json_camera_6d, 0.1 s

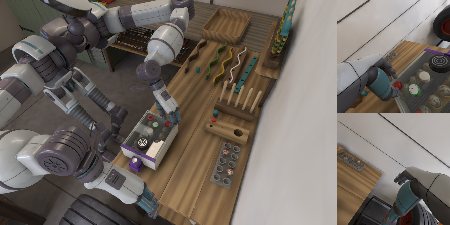R -105 243 573, 1 63 78, 90 34 -28, 119, tips 21 -14 152, 30 130 154, 6 130 155. L -2 34 944, 6 65 76, -75 -48 46, 29, tips 21 -33 153, 33 -83 155, 9 -83 155. Base. Camera 880, -2 -63 -78
{"right": {"position": [-0.105, 0.243, 0.573], "rotation": [0.443, -0.701, 0.559, 0.896, 0.340, -0.284], "gripper": 0.119, "thumb": [0.021, -0.014, 0.152], "index": [0.030, 0.130, 0.154], "middle": [0.006, 0.130, 0.155]}, "left": {"position": [-0.002, 0.034, 0.944], "rotation": [-0.664, 0.594, -0.453, -0.745, -0.479, 0.464], "gripper": 0.029, "thumb": [0.021, -0.033, 0.153], "index": [0.033, -0.083, 0.155], "middle": [0.009, -0.083, 0.155]}, "base": [0.000, 0.000, 0.000]}

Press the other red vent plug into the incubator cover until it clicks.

{"right": {"position": [-0.106, 0.243, 0.573], "rotation": [0.443, -0.700, 0.560, 0.896, 0.340, -0.284], "gripper": 0.119, "thumb": [0.021, -0.014, 0.152], "index": [0.030, 0.130, 0.154], "middle": [0.006, 0.130, 0.155]}, "left": {"position": [0.024, 0.017, 0.942], "rotation": [-0.663, 0.596, -0.452, -0.746, -0.479, 0.463], "gripper": 0.038, "thumb": [0.021, -0.028, 0.153], "index": [0.033, -0.087, 0.155], "middle": [0.009, -0.087, 0.155]}, "base": [0.000, 0.000, 0.000]}
